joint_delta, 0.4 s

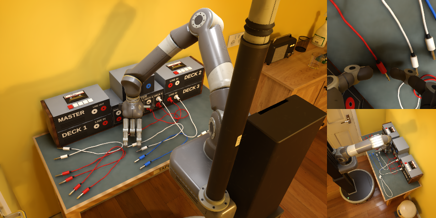R joints 27 56 45 109 -66 49 -113, 549 94 28, -6 6 -100, -86 50 8, 31, tips 0 -28 158, 30 125 157, 0 26 160, -30 125 157. Torso joints 804. Camera -363 570 996, 63 -45 -63, -55 -83 4

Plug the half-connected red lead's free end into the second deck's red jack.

R479519477491483490510501t500500500i500500500m500500500r500500500
